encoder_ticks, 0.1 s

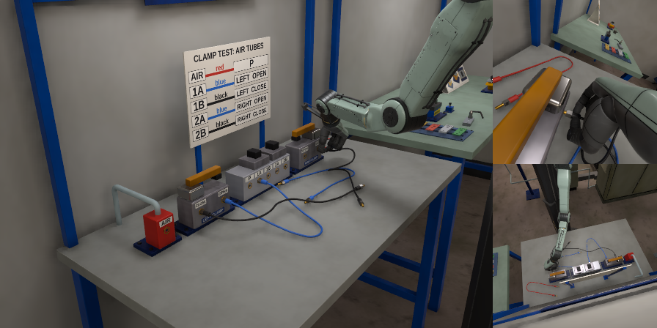R joints 57 22 67 -27 -71 83, 356 -564 49, 25 -5 -97, -64 -76 -12, 0, tips 21 41 128, 25 67 130, 8 54 76, -13 51 67. Torso joints 829. Base. Camera 508 1103 689, 9 -92 -38, -100 -8 -2
2702,2300,2816,1743,1240,2987,0,21,41,128,25,67,130,8,54,76,-13,51,67,829,0,0,2048

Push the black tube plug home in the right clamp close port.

2700,2304,2810,1742,1242,2988,0,24,56,121,28,53,122,8,53,77,-13,51,67,829,0,0,2048
